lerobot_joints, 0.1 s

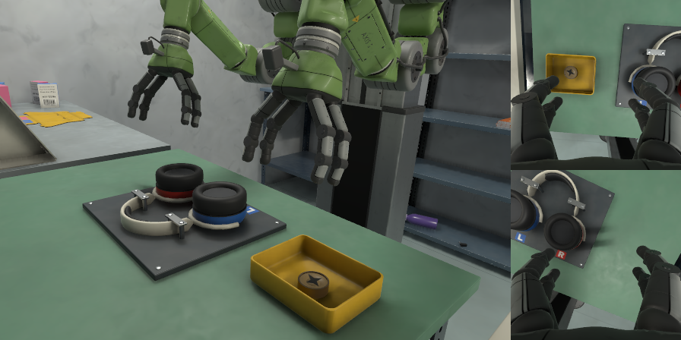R joints -9 -25 87 63 135 135 -153, 515 -104 1005, 29 13 -95, 42 -91 0, 120, tips 18 -68 146, 18 68 147, -18 68 146, -18 -68 146. L joints 11 -27 95 51 136 127 -144, 527 281 1001, 30 4 -95, 4 -100 -3, 110, tips 18 63 147, 18 -63 147, -18 -62 147, -18 62 146. Torso joints 717. Base. Camera 886 617 1152, -63 -71 -32, -76 65 3
{"right_j1.pos": -9.5, "right_j2.pos": -25.4, "right_j3.pos": 86.5, "right_j4.pos": 63.1, "right_j5.pos": 134.7, "right_j6.pos": 134.6, "right_j7.pos": -153.2, "right_grip.pos": 95, "right_thumb_x.pos": 18.2, "right_thumb_y.pos": -68.1, "right_thumb_z.pos": 146.5, "right_index_x.pos": 18.4, "right_index_y.pos": 68.1, "right_index_z.pos": 146.7, "right_middle_x.pos": -18.4, "right_middle_y.pos": 68.1, "right_middle_z.pos": 146.4, "right_ring_x.pos": -18.4, "right_ring_y.pos": -68.2, "right_ring_z.pos": 146.4, "left_j1.pos": 11.0, "left_j2.pos": -26.7, "left_j3.pos": 94.9, "left_j4.pos": 51.0, "left_j5.pos": 135.6, "left_j6.pos": 127.2, "left_j7.pos": -144.0, "left_grip.pos": 87, "left_thumb_x.pos": 18.5, "left_thumb_y.pos": 63.0, "left_thumb_z.pos": 146.7, "left_index_x.pos": 18.4, "left_index_y.pos": -62.6, "left_index_z.pos": 147.0, "left_middle_x.pos": -18.4, "left_middle_y.pos": -62.4, "left_middle_z.pos": 146.9, "left_ring_x.pos": -18.4, "left_ring_y.pos": 62.5, "left_ring_z.pos": 146.5, "t1.pos": 717.2, "forward.pos": 0.0, "left.pos": 0.0, "turn_left.pos": 0.0}

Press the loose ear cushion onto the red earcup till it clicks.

{"right_j1.pos": -6.3, "right_j2.pos": -25.4, "right_j3.pos": 87.3, "right_j4.pos": 63.6, "right_j5.pos": 133.1, "right_j6.pos": 138.0, "right_j7.pos": -158.2, "right_grip.pos": 96, "right_thumb_x.pos": 18.1, "right_thumb_y.pos": -68.6, "right_thumb_z.pos": 146.6, "right_index_x.pos": 18.4, "right_index_y.pos": 67.7, "right_index_z.pos": 146.6, "right_middle_x.pos": -18.4, "right_middle_y.pos": 67.8, "right_middle_z.pos": 146.0, "right_ring_x.pos": -18.4, "right_ring_y.pos": -68.4, "right_ring_z.pos": 146.4, "left_j1.pos": 11.0, "left_j2.pos": -26.7, "left_j3.pos": 95.1, "left_j4.pos": 50.9, "left_j5.pos": 135.5, "left_j6.pos": 127.3, "left_j7.pos": -144.1, "left_grip.pos": 87, "left_thumb_x.pos": 18.2, "left_thumb_y.pos": 63.3, "left_thumb_z.pos": 146.7, "left_index_x.pos": 18.4, "left_index_y.pos": -62.9, "left_index_z.pos": 147.0, "left_middle_x.pos": -18.4, "left_middle_y.pos": -62.8, "left_middle_z.pos": 146.8, "left_ring_x.pos": -18.4, "left_ring_y.pos": 62.8, "left_ring_z.pos": 146.4, "t1.pos": 716.0, "forward.pos": 0.0, "left.pos": -0.1, "turn_left.pos": 0.0}
